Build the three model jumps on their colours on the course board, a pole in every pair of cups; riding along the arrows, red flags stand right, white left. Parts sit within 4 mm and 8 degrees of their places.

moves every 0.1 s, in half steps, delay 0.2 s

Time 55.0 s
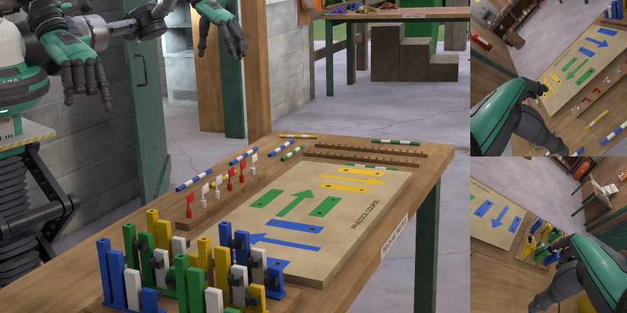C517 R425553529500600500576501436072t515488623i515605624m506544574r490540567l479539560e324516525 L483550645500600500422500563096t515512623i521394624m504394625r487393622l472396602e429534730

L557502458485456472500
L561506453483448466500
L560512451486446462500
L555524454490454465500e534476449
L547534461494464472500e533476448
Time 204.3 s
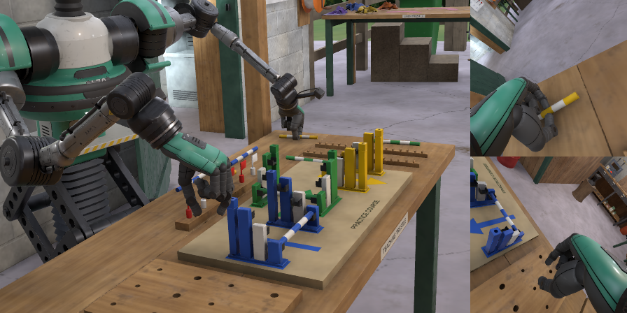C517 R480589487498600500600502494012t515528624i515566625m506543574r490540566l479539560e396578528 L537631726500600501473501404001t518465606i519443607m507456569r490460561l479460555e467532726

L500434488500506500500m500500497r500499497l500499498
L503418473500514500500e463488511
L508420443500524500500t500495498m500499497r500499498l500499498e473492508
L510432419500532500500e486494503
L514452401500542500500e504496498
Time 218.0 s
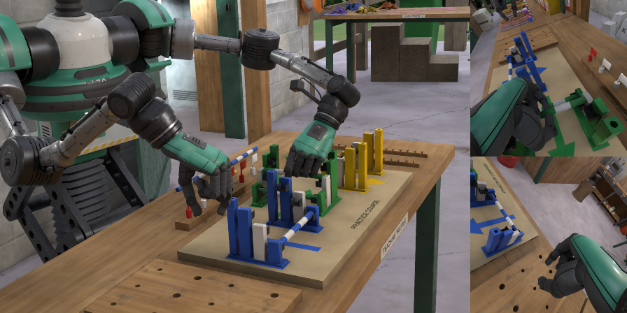C517 R480590487498600500600502494012t515528624i515566625m506543574r490540566l479539560e396578528 L522612578467592519545498589001t518465606i518443608m506456567r490459560l479460554e509550658

hold
hold
L500502500t500498499i500502499
Lt500499500i500501500
Lt500501500i500499500
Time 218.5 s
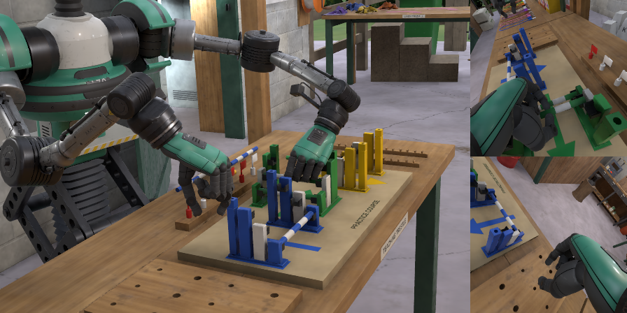C517 R480589487498600500600502494012t515528624i515566625m506543574r490540566l479539560e396578528 L522614578467592519545498589001t518465606i519443608m506456567r490459560l479460554e509551657

L500498500t500502500
Lt500502500i500498500
L500494500t500501500i500499500
L498480501t500503500i499497500
L498460501500502500500t500505500i499493500m500500502r500500502l500500502
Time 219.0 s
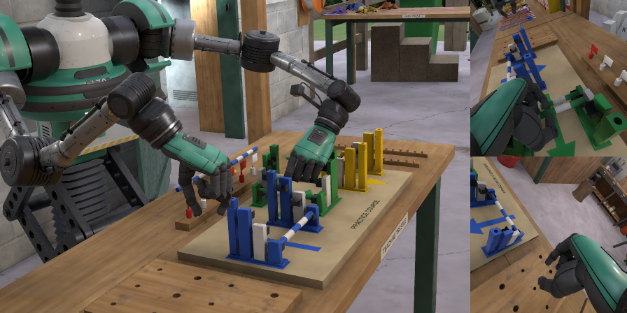C517 R480590487498600500600502494012t515528624i515566625m506543574r490540566l479539560e396578528 L522613578467592519545498589004t518467606i518441608m506456567r490459560l479460554e509551657

L493440508499506498500t500504500i499494500r500502503e507470512
L485426518498514496500m500500502r500502503
L467428543497528495500m500501505r500501503l500500502
L448438567493546492500
L435460586490560490500r500500502l500500502
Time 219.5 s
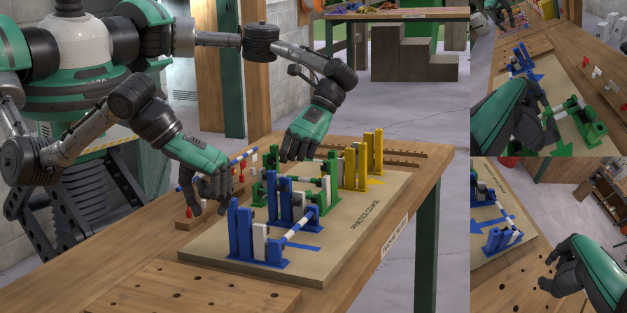C517 R480590487498600501600502494012t515528624i515566625m506543574r490540566l479539560e396578528 L517597584473594522558498581011t518472606i517435608m506457572r491460564l479460557e510544663

L429480591488570491500e491484562
L428496594486576492500r500500501
L430504593484578493500l500501501
L432512592482578496500m500500501
L434520591484578500500
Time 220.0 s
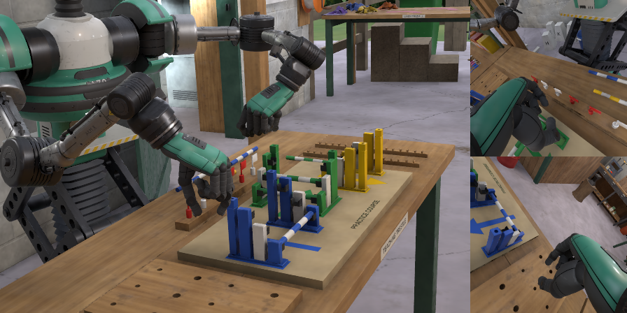C517 R480590487498600501600502494012t515528624i515566625m506543574r490540566l479539560e396578528 L502593606495598520593498536011t518472606i517434608m506457573r491460565l478460559e507541681

L434534591485576501500
L436548588484570504500
L444566576487560505500
L453582564490548503500
L468590545493534504500
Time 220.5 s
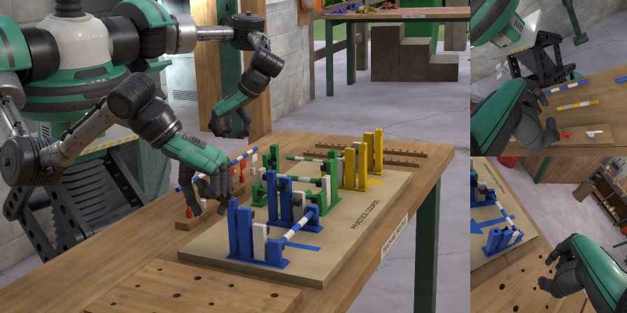C517 R480589487498600500600502494012t515528624i515566625m506543574r490540566l479539560e396578528 L485606629502600504595499468011t518472606i517434608m506457574r491460565l478461559e501542695

L480588529496524505500e499512498
L490570515497514504500
L496548505498506501500
L496524502500502500500
L500506500
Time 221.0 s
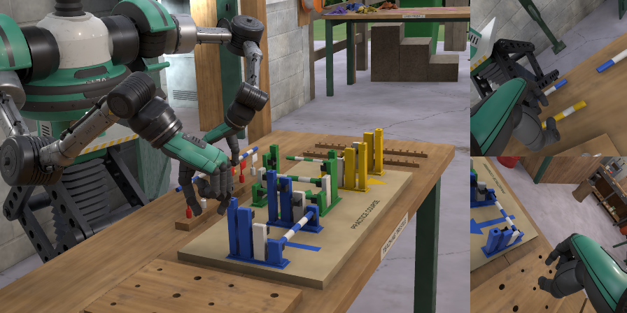C517 R480590487498600500600502494012t515528624i515566625m506543574r490540566l479539560e396578528 L481624635500600501589500454011t518472606i517434608m506457574r491460566l478461559e500545696

hold
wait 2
L502510499
L503522496
L501528497
L502528499t500497500i501503500
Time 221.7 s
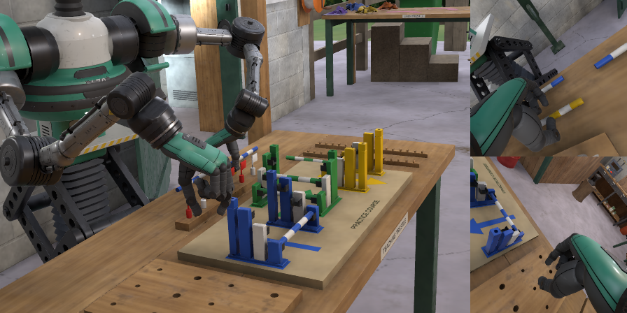C517 R480589487498600500600502494012t515528624i515566625m506543574r490540566l479539560e396578528 L481628634500600501588500453011t518472606i517434608m506457574r491460565l478461559e501547694

L500524500t500498499i501502499m500499500
L498518501t500496498i501504498m500500497r500499498l501500498
Lt500497500i500504500m500499500r500499501l501500500
L500502500t500497501i500504501m500500501
Li500503501
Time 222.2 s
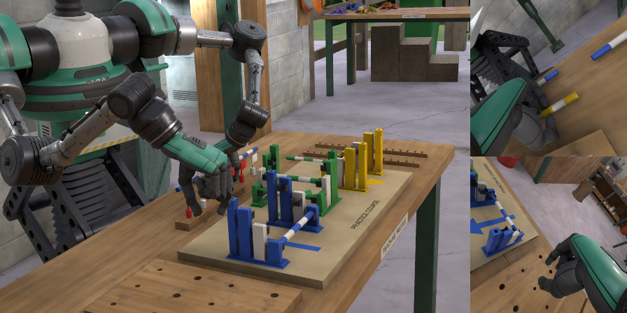C517 R480589487498600500600502494012t515528624i515566625m506543574r490540566l479539560e396578528 L481632635500600501588500453005t518468605i518438607m506457573r491460565l479461558e501549693

Lt500497501i500504501
Lt500497500i500504501
Lt500501500i500500501
Lt500499499i500501499m500500499r499500499
Lt501497497i501504497m500500497r499500497l500500497
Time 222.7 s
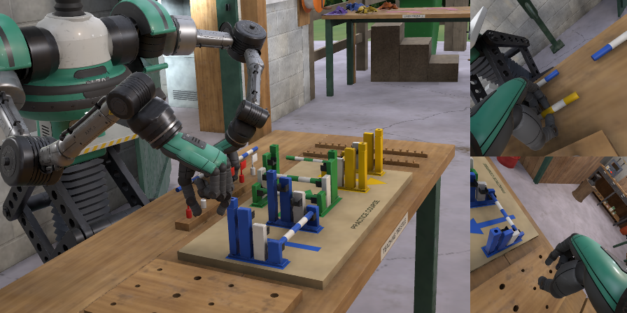C517 R480589487498600500600502494012t515528624i515566625m506543574r490540566l479539560e396578528 L481632635500600501588500453002t518466607i518441608m506457574r491459566l479461559e501548693

Lt501496497
Lt500495498i501505499m500500497r500500497
L500498500m500500497r500500497l501499498
L500492500m500500497l501499498
L503478501m500500497r500500497l500499498
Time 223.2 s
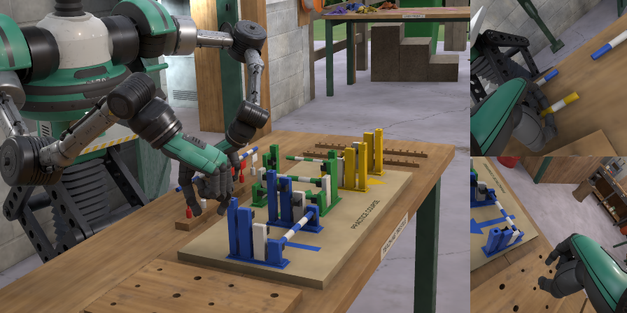C517 R480589487498600500600502494012t515528624i515566625m506543574r490540566l479539560e396578528 L481632634501600501588500453000t518465606i519443607m506456570r490460562l479460556e501549693

L503460501500498500500t501495498i501505497m500500497l500500498
L506436499500488500500m500500497r500499497l500500498
L516418496500476500500
L536414491502458499500m500500497r500499498l500499498
L554418486502440499500
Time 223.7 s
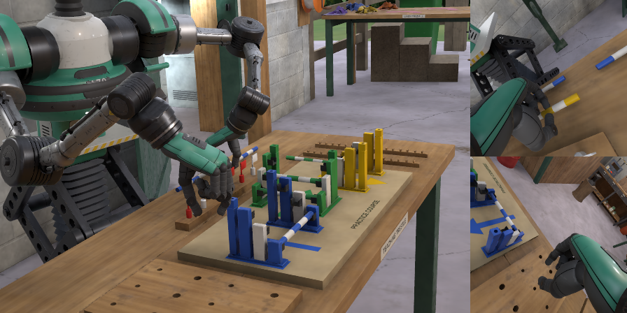C517 R480589487498600500600502494012t515528624i515566625m506543574r490540566l479539560e396578528 L484617634501600501594500465000t518465606i519443607m506456565r490459558l478459553e499544698

L567434484500430500500m500499498r500499498
L570452482500424500500
L568468483500422500500
L567478484499424498500
L564486483499424498500
